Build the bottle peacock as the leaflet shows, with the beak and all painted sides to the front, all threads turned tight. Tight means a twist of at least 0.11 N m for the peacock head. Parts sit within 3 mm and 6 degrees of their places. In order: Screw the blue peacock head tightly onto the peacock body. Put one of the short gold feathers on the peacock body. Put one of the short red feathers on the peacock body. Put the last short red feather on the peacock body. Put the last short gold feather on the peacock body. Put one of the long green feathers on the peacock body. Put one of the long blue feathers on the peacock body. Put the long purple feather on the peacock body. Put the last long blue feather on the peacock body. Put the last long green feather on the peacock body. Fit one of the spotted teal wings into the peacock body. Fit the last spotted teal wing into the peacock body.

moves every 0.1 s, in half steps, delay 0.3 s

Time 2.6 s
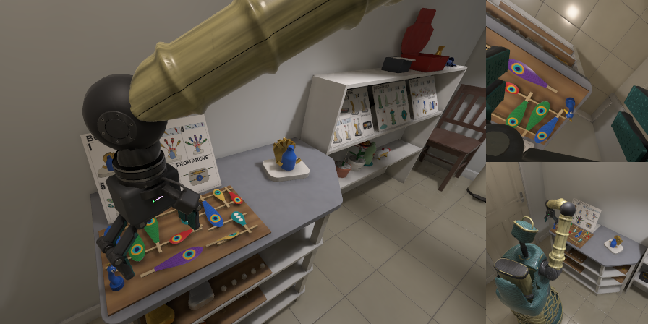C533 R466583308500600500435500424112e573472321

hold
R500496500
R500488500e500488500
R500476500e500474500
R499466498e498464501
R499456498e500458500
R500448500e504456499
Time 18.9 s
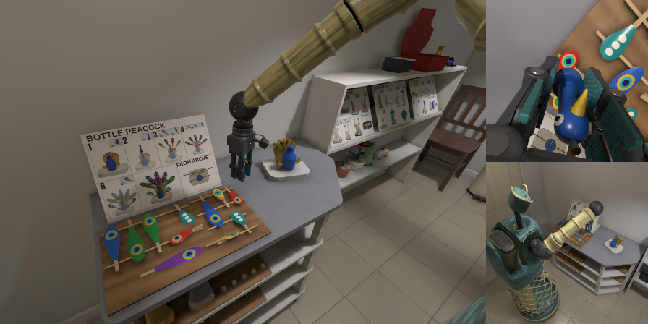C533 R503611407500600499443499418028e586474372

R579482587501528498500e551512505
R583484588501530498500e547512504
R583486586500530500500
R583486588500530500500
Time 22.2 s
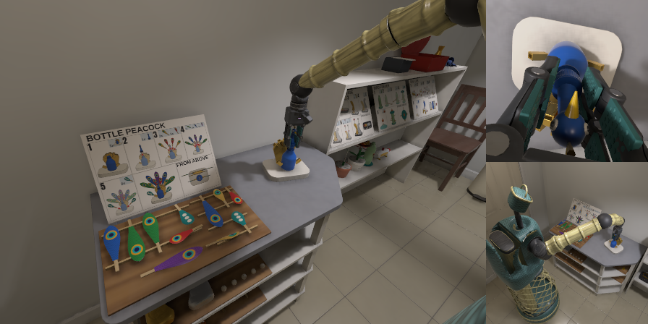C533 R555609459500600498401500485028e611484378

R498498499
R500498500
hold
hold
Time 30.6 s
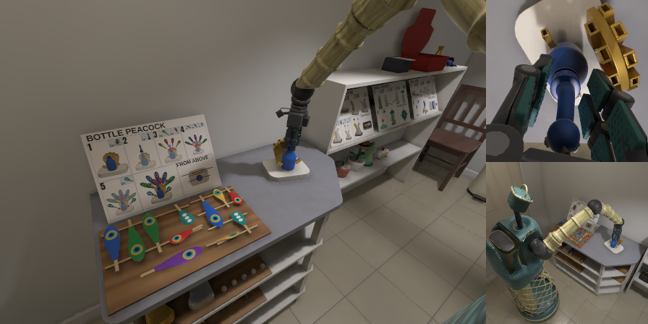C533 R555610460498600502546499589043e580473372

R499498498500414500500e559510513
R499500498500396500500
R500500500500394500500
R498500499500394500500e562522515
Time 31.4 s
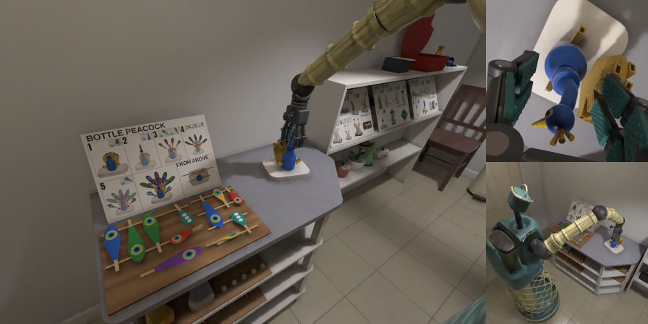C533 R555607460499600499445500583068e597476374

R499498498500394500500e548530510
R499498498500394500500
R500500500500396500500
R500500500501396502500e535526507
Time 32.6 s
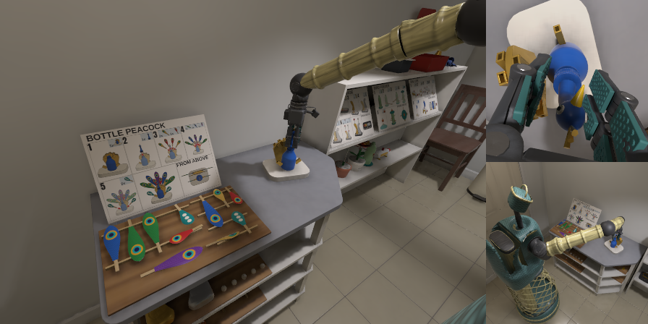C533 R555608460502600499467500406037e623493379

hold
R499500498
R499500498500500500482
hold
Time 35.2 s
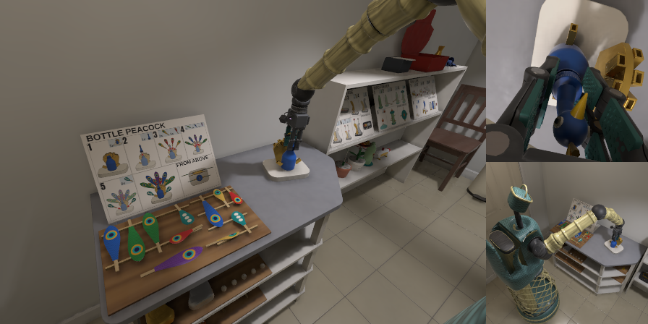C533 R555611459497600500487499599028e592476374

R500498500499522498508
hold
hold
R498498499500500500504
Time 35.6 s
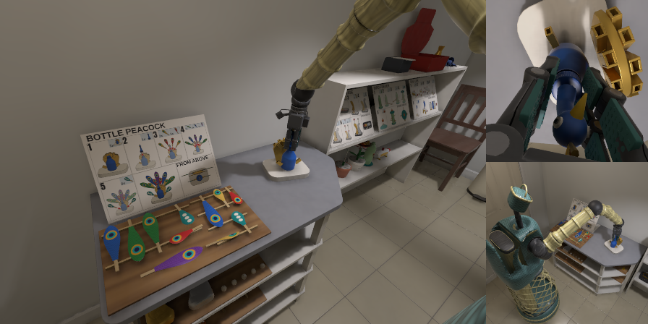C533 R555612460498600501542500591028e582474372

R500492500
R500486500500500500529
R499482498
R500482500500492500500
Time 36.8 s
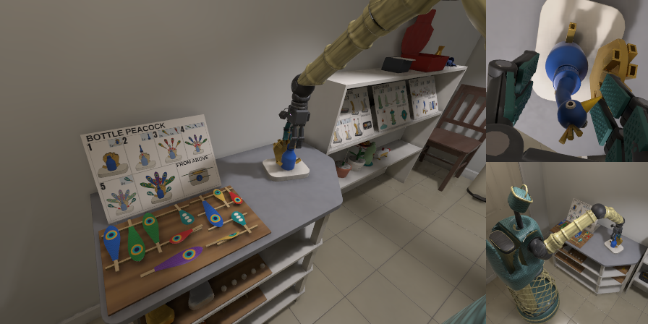C533 R555608460498600500472500596068e594475374

R499498498501396502500
R499498498501394502500
R500500500500394500500
R500500500500394500500e538532511
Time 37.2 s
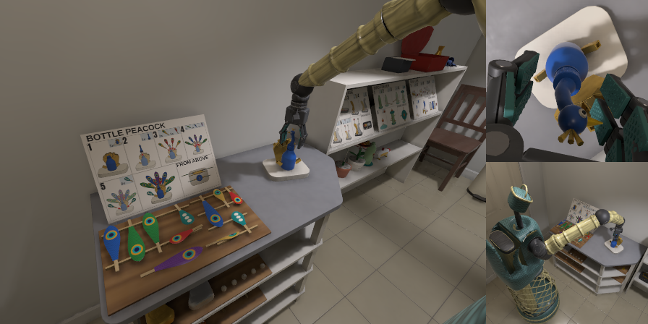C533 R555608459499600498411500545068e606480376

R500500500500394500500
R502500499500404500470
R499500498500440500500e524520504
R498502499500478500468
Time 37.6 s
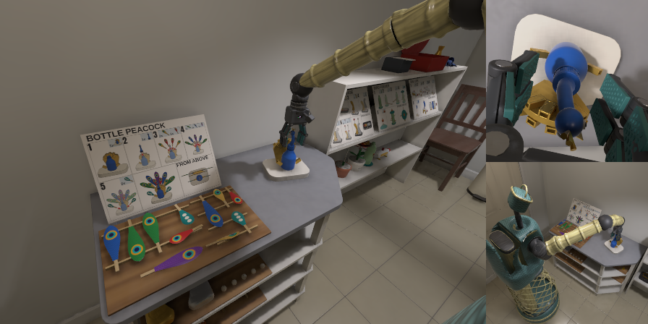C533 R555608459500600498406500465068e616487378

R498514499
R499522498
R499518498
hold
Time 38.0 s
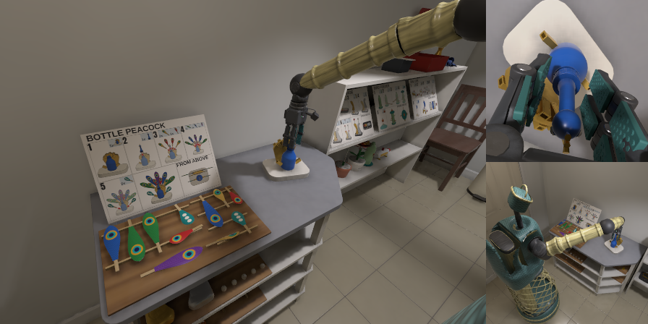C533 R555608459501600498433500426037e620491379

hold
R498496499500502500482
hold
R500500500
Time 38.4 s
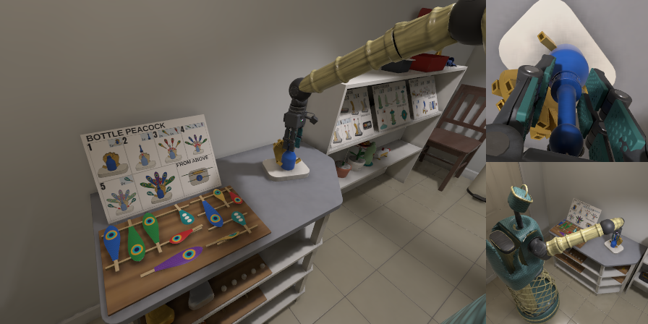C533 R555612459502600498433500426036e620492380

hold
hold
hold
R499500498500542500500
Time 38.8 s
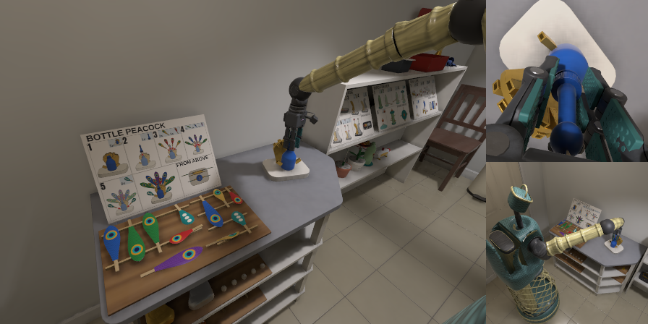C533 R555611459502600498432500427029e619492380

R498500499500586500500
R498500499500602500500e469474494
R498500501500602500500
R500500500500600500500e465474493
R500500500500600500500
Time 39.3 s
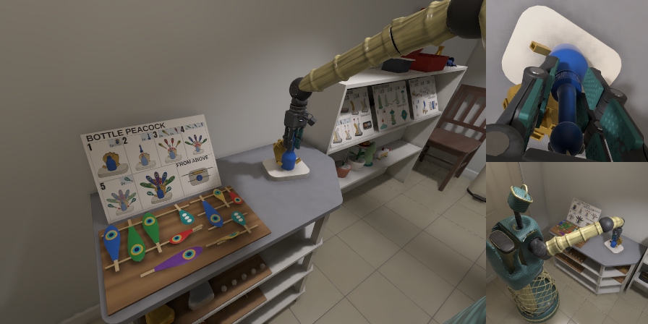C533 R555611459500600498408499461029e616489379

R500500500499602498500e459476492
R500500500499602498500
R500500500499602498500
R500500500499600498500e447478489
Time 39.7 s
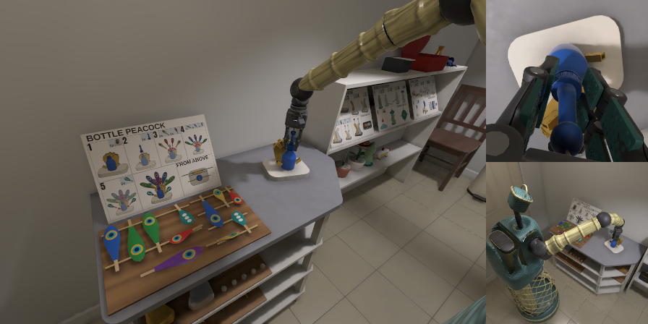C533 R555612459498600498407499537029e608484378

R500500500499600498500
R502500499499602498500e439482489
R502500499499602496500
R502500499499596496500e437488488
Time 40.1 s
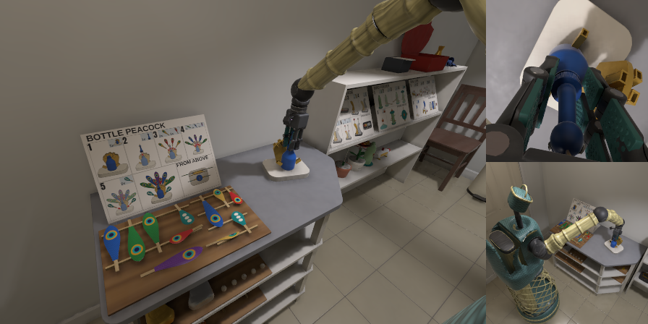C533 R554612460497600500461499592029e598479376

R502500499499572498500
R504500499499546498510
R504500499498524499507
hold
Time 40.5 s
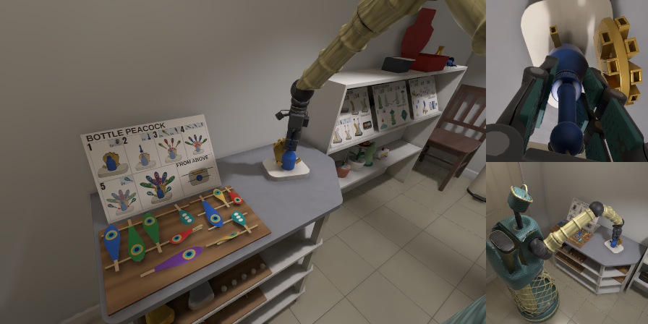C533 R554612460498600502533499594029e585475373

hold
R498498499500498500504
R498492499
R499484498500500500529
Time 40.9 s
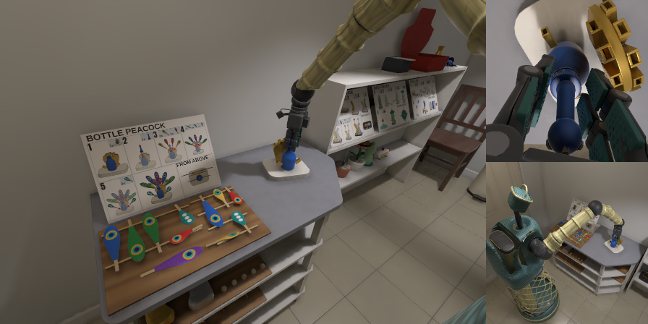C533 R555612460498600501548500588036e581475372

R499482498
R500482500502492499500
R501488502502454499500
R499496498500414500500e553508511
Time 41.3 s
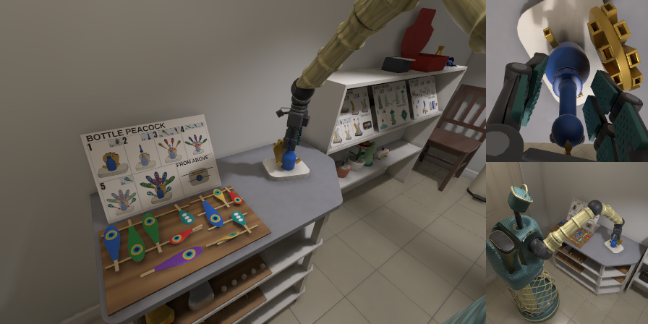C533 R555610459498600500547501588060e581474372

R499500498500396500500
R500500500500394500500e566518514
R499500498500394500500
R499500498500396500500
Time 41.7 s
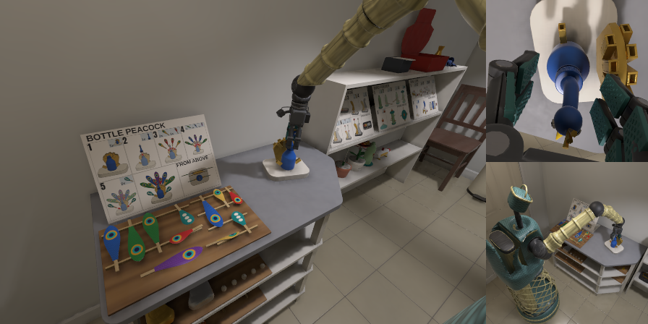C533 R555608460498600500504500600068e587473372

R499498498500396500500e557526512
R499498498501394502500
R502500499499394502500
R500500500500394500500
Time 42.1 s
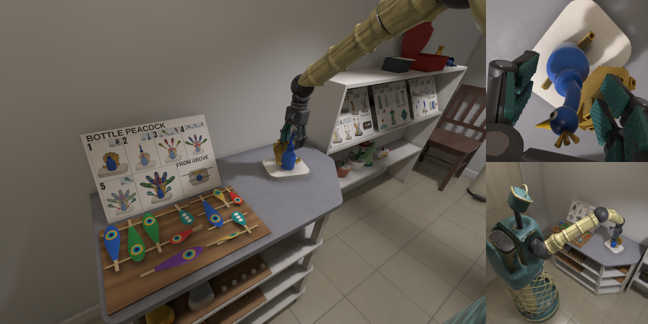C533 R555608459499600499430500571068e600477375

R498500499500394500500e542530510
R499498498500394500500
R502498499500394500500
R500500500500396500500e535528505
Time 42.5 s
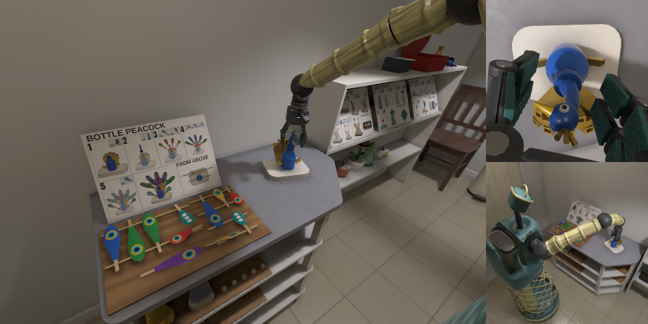C533 R555608459500600498400500497068e611483377

R498500501500394500500
R500500500501402502470
R499500498500440500500
R499502498500480500470
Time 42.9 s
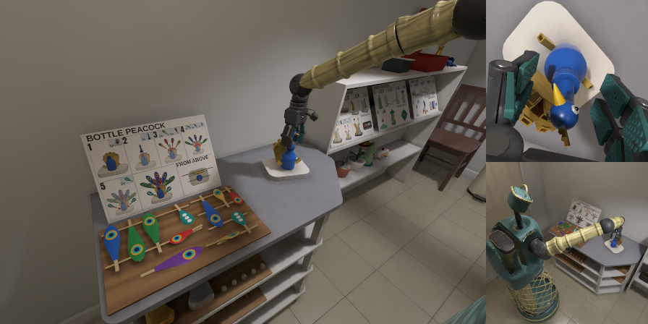C533 R555608460502600499434500425068e619490379

R498512499
R499522498e502516506
R500518500
hold
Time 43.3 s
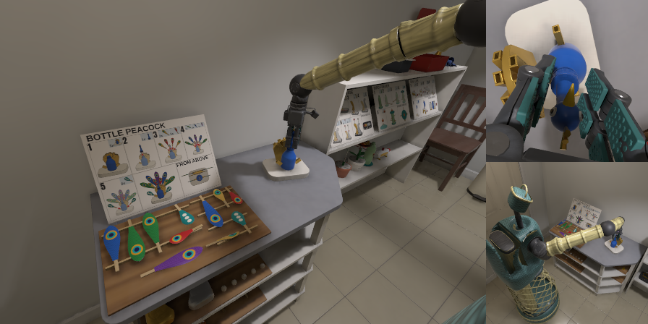C533 R555609460502600499466500406036e623493379

hold
R497496497500500500482
hold
hold
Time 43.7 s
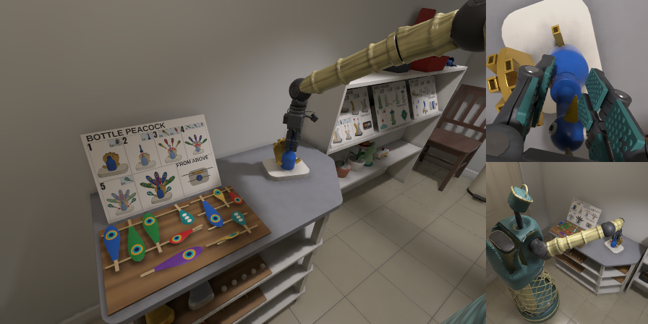C533 R555612460502600499465500406036e623495380

R499500498
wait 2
R499500498500526500500
R499500498500554500500
R499500498500564500500
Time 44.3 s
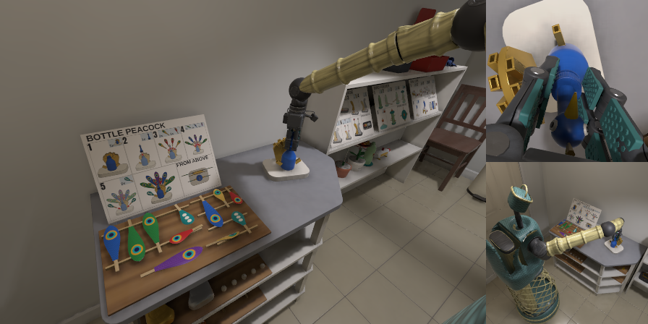C533 R555612460502600499465500406028e623495380

R499500498500564500500e485488498
R499500498499564498500
R500500500499562498500
R500500500500550500500
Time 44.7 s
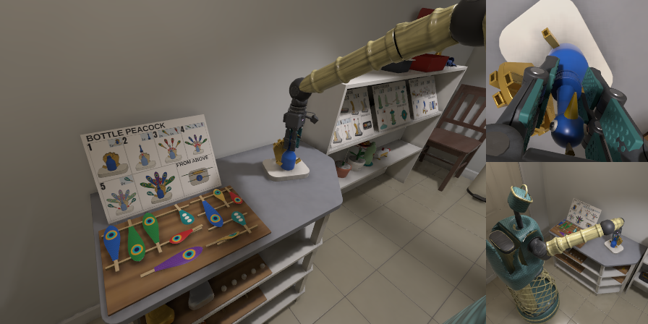C533 R555612459501600499437499422029e620492380

R500500500500540500500e492494500
R500500500499534498500
R500500500500528500500
R500500500500518500500
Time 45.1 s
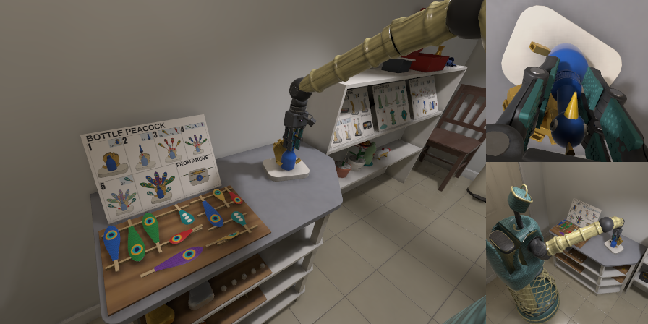C533 R555612459500600498409499458028e616489379

R500500500500510500500
R500500500500508500500
R500500500500506500500
R500500500500506500500
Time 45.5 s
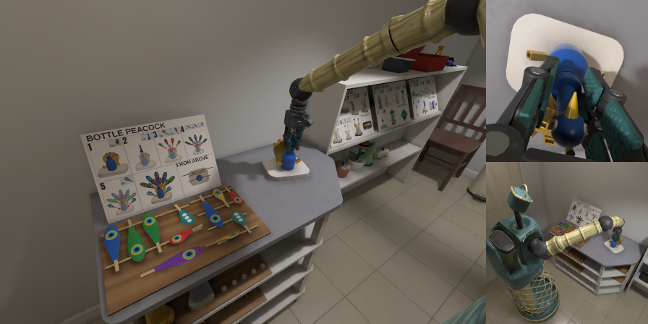C533 R555612459500600498403499477028e614488379

R500500500500506500500
R500500500500506500500
R500500500500506500500
R500500500500506500500
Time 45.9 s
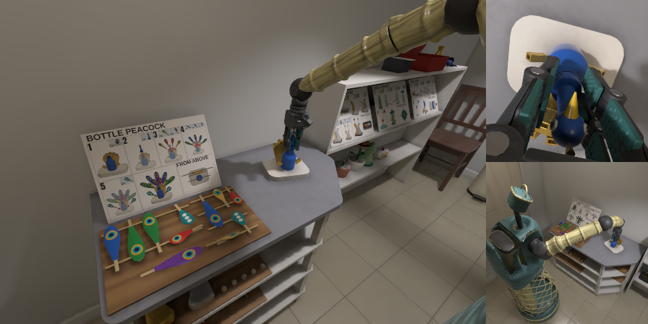C533 R555612459500600498402499481028e614488379

R500500500500506500500
R500500500500506500500
R500500500500506500500
hold
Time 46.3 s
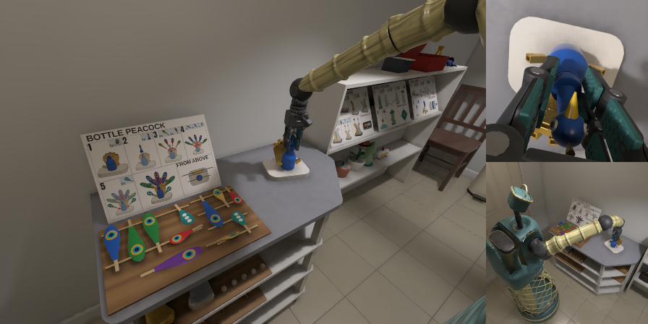C533 R555612459500600498401499485028e613487379

hold
R500500500500502500513
hold
hold
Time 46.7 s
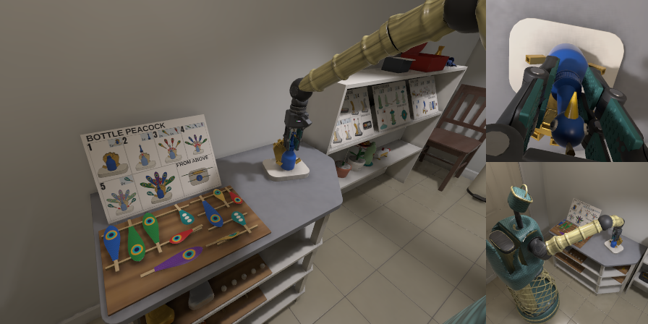C533 R555612459499600498401499488028e613487379

hold
R499494498
R499478498
R499456498e510482491
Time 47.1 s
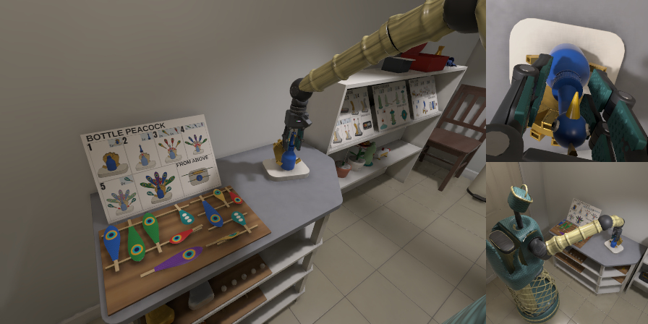C533 R555612459499600498401499489042e613487379

R498438499e513474486
R499430498e510468483
R500424500e509464481
R499422498499498498500e509466481
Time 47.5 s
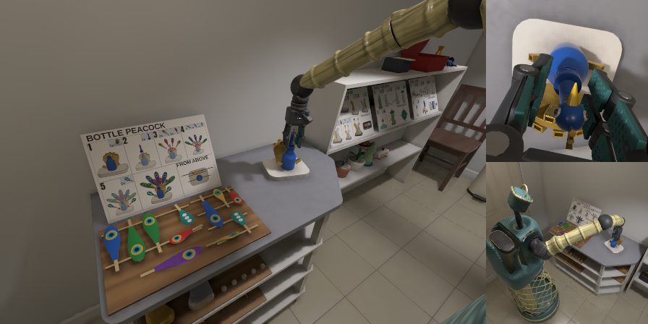C533 R555607459499600498401499489042e614485377

R497428497499490498500e512472482
R491440488500480500494
R471468452498466501500
R448496414498454501500
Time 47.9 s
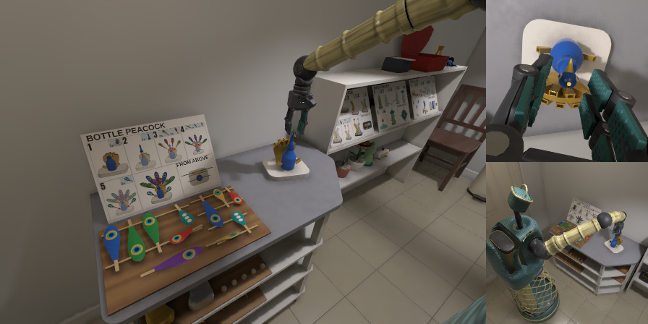C533 R555591459500600498401499488042e617477373

R438522399500450500500e501482489
R437538395498450501500e497494497
R437548397498450501500e490500503
R441552402498450501500
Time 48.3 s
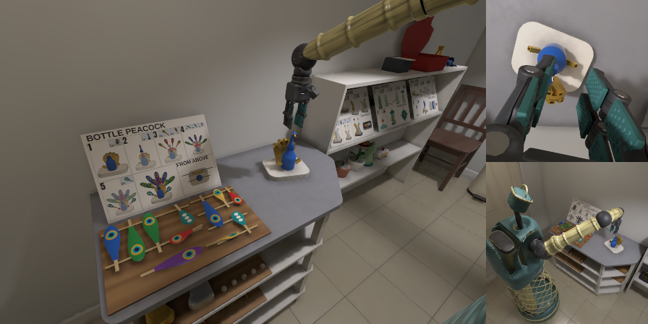C533 R549583449500600498407499464036e619471369

R440554400496450501500
R438554399497450503500e470510510
R438554400499450502500e468514513
R443554401499450502500e460516515
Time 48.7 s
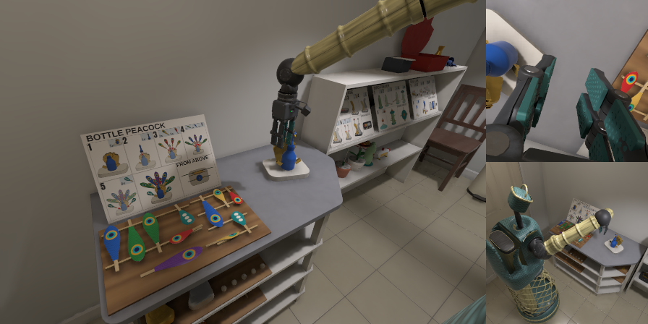C533 R535593427501600498427499432036e617470369

R443556401497452503500e452518515
R441556404497452503500e444522515
R439556404499450502500e438524515
R441558404499450502500e431528514
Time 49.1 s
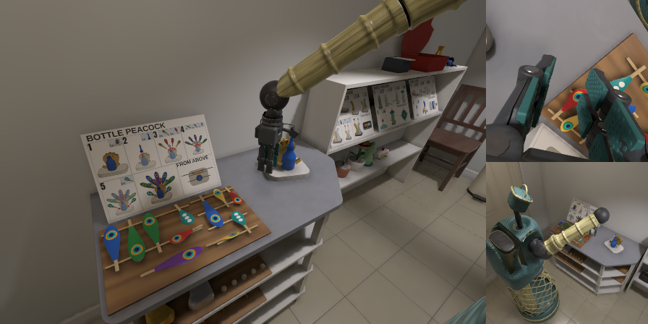C533 R522606404501600497459498409036e608472372

R443560403496450501500e425532514
R446560407497452503500e422534510
R454558421499458502500e432534510
R466554443499466502500e444536509
